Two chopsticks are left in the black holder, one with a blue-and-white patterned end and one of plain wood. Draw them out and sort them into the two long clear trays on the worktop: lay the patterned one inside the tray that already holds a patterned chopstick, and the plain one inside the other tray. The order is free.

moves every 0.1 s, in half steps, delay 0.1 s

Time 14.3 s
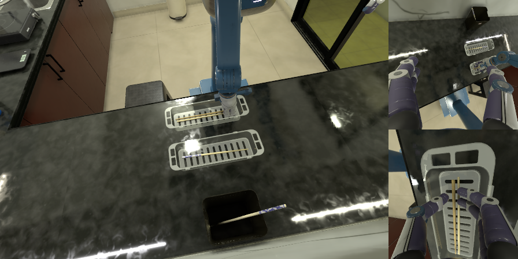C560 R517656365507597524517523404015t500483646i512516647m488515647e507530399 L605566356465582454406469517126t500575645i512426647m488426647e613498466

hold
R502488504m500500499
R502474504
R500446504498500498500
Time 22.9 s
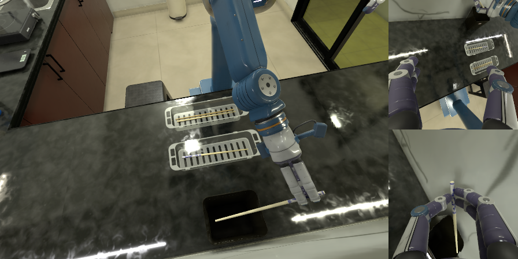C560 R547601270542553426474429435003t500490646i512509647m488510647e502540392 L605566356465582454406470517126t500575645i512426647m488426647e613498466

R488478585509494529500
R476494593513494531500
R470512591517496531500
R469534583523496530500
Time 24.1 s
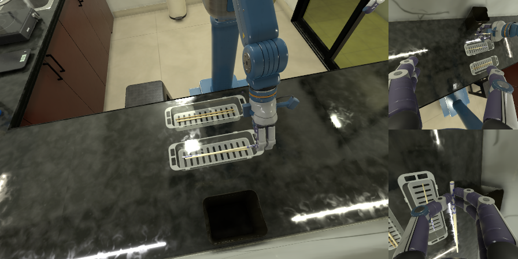C560 R533622309511594466508466407003t500490646i512509647m488510647e508527402 L605566356465582454406470517126t500575645i512426647m488426647e613498466

R480582550537502505500
R480576548530500503500
R484564542524500502500
R491544531516500501500
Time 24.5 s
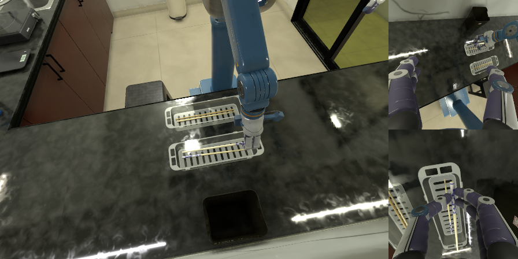C560 R529640319507599492508491401003t500490646i512509647m488510647e506537395 L605566356465582454406469517126t500575645i512426647m488426647e613498466

R494526523510500501500
R497510512
hold
hold
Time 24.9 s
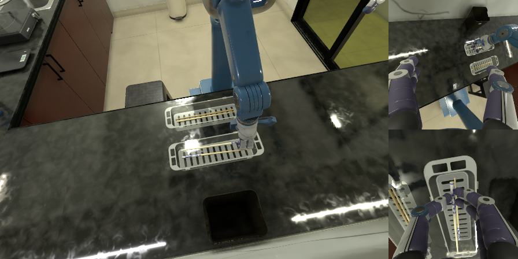C560 R527647323506600501507500400003t500490646i512509647m488510647e505542392 L605566356465582454406469517126t500575645i512426647m488426647e613498466

hold
hold
hold
R503498506
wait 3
R499508506500500498500
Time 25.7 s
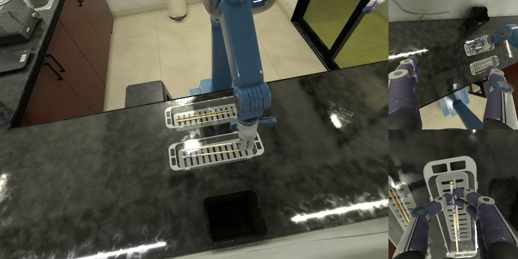C560 R527647323506600500508500400003t500490646i512509647m488510647e505542392 L605566356465582454406470517126t500575645i512426647m488426647e613498466

R497518506500502498500
R497532506
R498536504500502498500
R499536506
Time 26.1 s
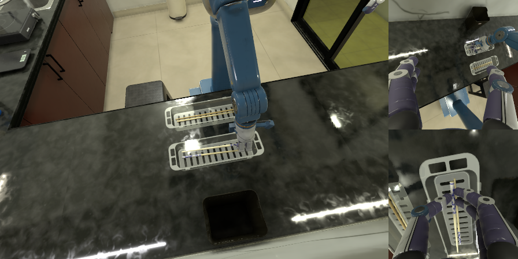C560 R526652323506600501506500400003t500490646i512509647m488510647e505544391 L605566356465582454406470517126t500575645i512426647m488426647e613498466

R501528506
R501518506
R501508506i500497499
hold
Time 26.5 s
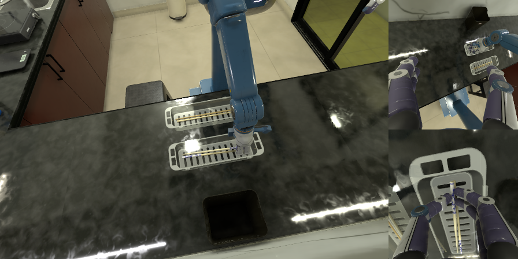C560 R526658323507600501506500400003t500490646i512509647m488510647e504549389 L605566356465582454406470517126t500575645i512426647m488426647e613498466

hold
R501498506
hold
Rt500504498i500497499m500497499
Rt500501500i500499500m500499500
Rt500499500i500501500m500501500
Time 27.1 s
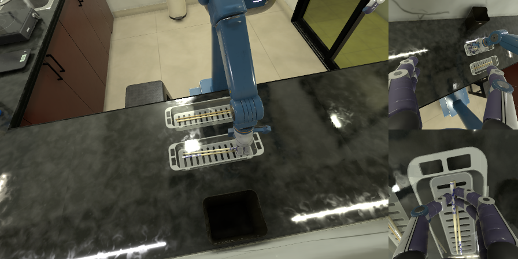C560 R526658323507600501506500400003t500489646i512510647m488510647e504549389 L605566356465582454406469517126t500575645i512426647m488426647e613498466

Rt500497500i500503500m500503500
Rt500495500i500505500m500505500
Rt500495500i500506500m500505500
Ri500504500
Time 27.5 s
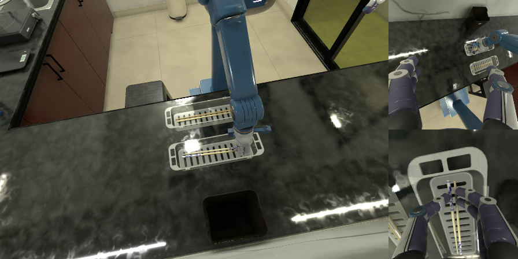C560 R526658323507600501506500400011t500486646i512513647m488513647e504549389 L605566356465582454406469517126t500575645i512426647m488426647e613498466

hold
R501496506
R501490506
R501478506
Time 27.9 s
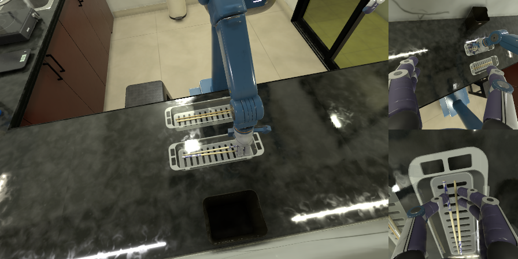C560 R526658323507600501506500400016t500483646i512516647m488516647e504549389 L605566356465582454406470517126t500575645i512426647m488426647e613498466

R501456508
R501432508
R501412512
R502406522
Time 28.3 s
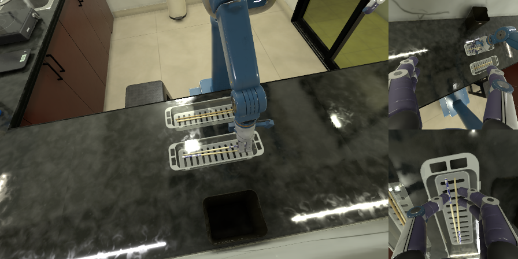C560 R526648323507600500506500400016t500483646i512516647m488516647e504543391 L605566356465582454406469517126t500575645i512426647m488426647e613498466

R503408536
R502416546
R502432548
R504446544
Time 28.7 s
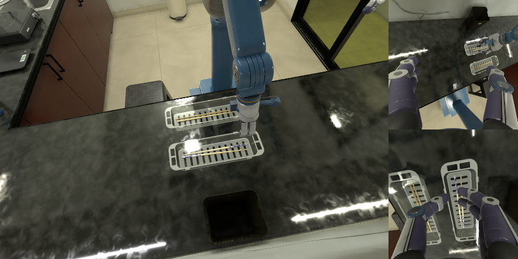C560 R526630330507600500506499400016t500483646i512516647m488516647e505528400 L605566356465582454406469517126t500575645i512426647m488426647e613498466

R503464534
R502478522
R501490512
hold
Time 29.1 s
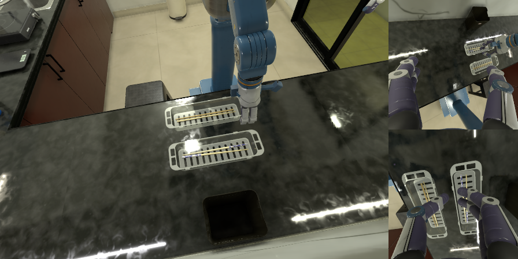C560 R527623335507600500506500400016t500483646i512516647m488516647e507521407 L605566356465582454406470517126t500575645i512426647m488426647e613498466

hold
hold
hold
hold
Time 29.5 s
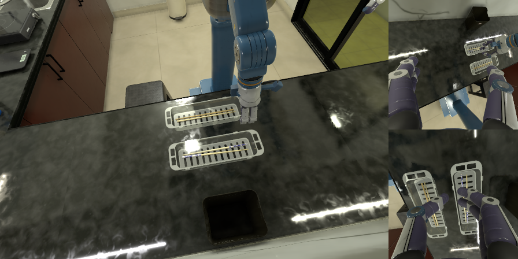C560 R527623335507600501506500400016t500483646i512516647m488516647e507521407 L605566356465582454406470517126t500575645i512426647m488426647e613498466

R501498506
hold
hold
hold
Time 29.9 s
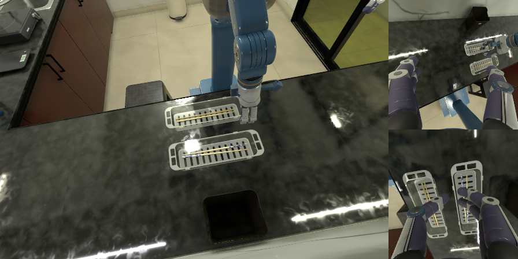C560 R527623335507600501506500400016t500483646i512516647m488516647e507521407 L605566356465582454406469517126t500575645i512426647m488426647e613498466

done
